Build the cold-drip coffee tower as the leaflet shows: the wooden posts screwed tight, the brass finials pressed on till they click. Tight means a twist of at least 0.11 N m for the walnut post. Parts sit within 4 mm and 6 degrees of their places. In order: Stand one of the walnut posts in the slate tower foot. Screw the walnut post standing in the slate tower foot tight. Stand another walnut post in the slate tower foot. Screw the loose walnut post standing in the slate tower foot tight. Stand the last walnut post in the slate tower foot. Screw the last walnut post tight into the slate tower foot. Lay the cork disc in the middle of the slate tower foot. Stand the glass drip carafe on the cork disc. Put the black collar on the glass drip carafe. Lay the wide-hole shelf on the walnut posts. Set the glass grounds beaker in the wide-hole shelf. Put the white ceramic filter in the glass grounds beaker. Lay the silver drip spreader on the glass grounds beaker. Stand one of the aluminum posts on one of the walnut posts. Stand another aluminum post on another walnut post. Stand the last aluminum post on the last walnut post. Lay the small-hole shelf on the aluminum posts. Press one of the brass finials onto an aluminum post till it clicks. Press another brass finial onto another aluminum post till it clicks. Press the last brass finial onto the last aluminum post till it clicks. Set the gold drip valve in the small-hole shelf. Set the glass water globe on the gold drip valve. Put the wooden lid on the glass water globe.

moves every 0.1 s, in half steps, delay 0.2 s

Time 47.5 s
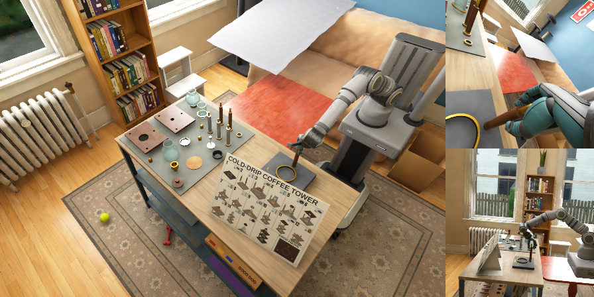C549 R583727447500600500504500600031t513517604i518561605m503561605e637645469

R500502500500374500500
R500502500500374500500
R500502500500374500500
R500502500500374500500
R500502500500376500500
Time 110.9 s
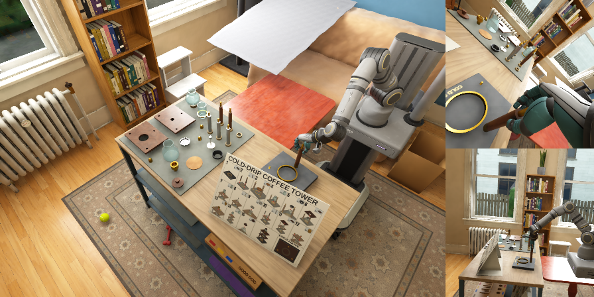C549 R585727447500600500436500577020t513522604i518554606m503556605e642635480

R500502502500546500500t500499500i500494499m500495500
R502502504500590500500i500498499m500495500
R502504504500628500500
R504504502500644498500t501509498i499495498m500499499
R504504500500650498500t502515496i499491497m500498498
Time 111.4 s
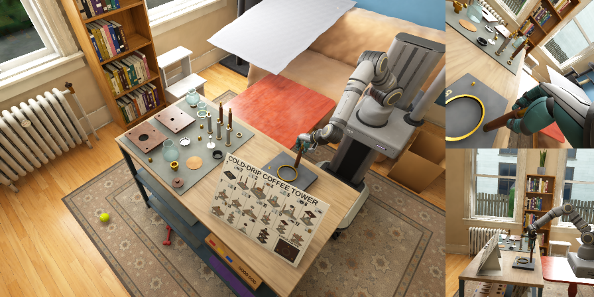C549 R585727447500600500468500595016t512521605i518550606m503550606e638640476

R504502500500642498500t502520494i499488496m500496497
R504502500502604498500t502517495
Rm501494497
Rt505516495i498491496
hold
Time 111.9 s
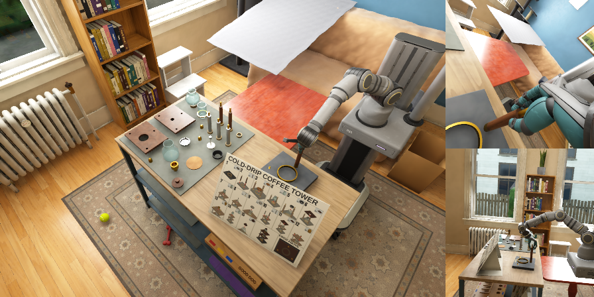C549 R585727448500600500550500587012t509524604i519547605m503551605e629653472

hold
Rt507517495
R502502500500500500500
hold
hold
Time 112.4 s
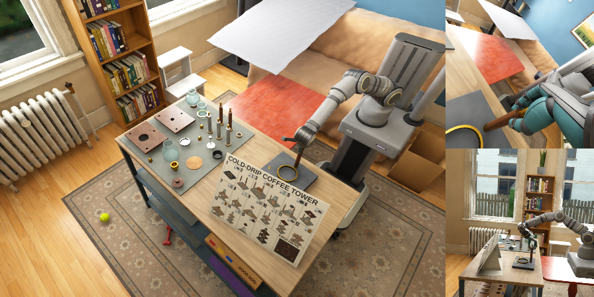C549 R585727448500600500553499585012t512524604i518547605m504551605e629654472

hold
Rt502510497i499494498m500496498
R504502498t500502500i500499500m500499500
R506502498t500499500i500501500m500501500
Rt500499500i500501500m500502500
R504502498t500499500i500502500m500503500
Rt499498499i500502499m500503500
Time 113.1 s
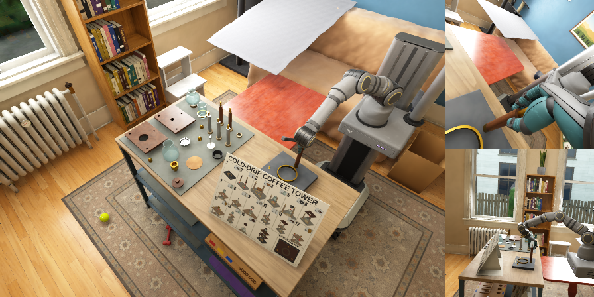C549 R586727448500600501553499585016t513522605i519550606m504552605e629654472

Rt499493499i500510499m500508500
Rt500491499i500513499m500508500
Rt500495500i499510500
Rt500500501
Ri499500501
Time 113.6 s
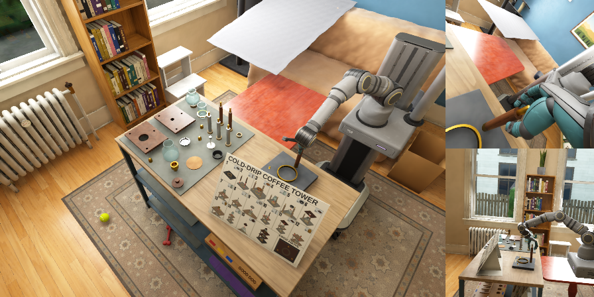C549 R586727447500600500553499585034t512514604i519562605m504561605e629654472

Rm500501500
R500502500504494508500t500501500
R504504498513478525500
R508506496520464543500
R512508495525454557500
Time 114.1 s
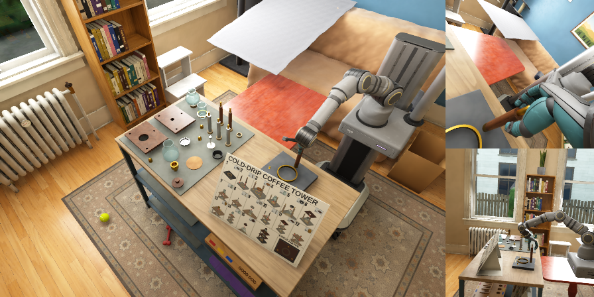C549 R586727448497600502550500587033t512517605i518562606m504562605e630652472

R514510497523450563500
R514510499521448567500
R512510501515448569500
R510512503511448569500
R508514504504450570500
